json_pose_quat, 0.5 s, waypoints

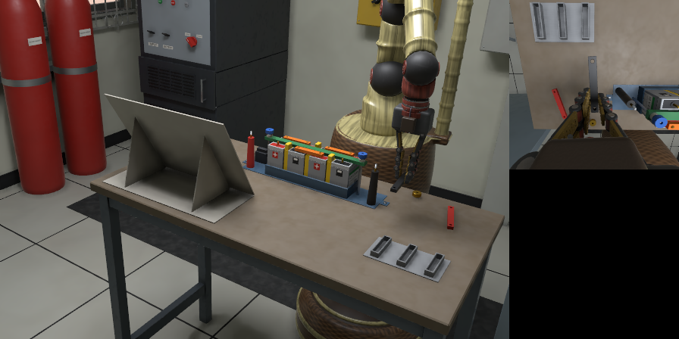R 505 180 131, 1 0 -100, -5 -100 0, 15. Base. Camera 1799 413 713, -80 -42 -42, -47 88 2
{"arm": {"position": [0.505, 0.180, 0.131], "rotation": [0.001, -1.000, 0.027, -0.005], "gripper": 0.015}, "base": [0.000, 0.000, 0.000]}

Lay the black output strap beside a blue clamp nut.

{"arm": {"position": [0.489, 0.126, 0.180], "rotation": [-0.002, -0.870, 0.493, -0.004], "gripper": 0.000}}
